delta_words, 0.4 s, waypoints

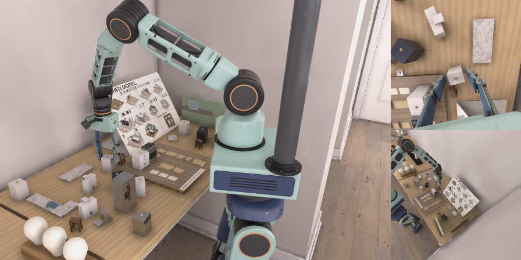R -336 603 1070, 0 100 0, -95 0 31, 60. Base. Camera 662, 1 41 91, 100 -1 0

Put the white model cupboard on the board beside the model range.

R down 3 tipaway 0 B500500500
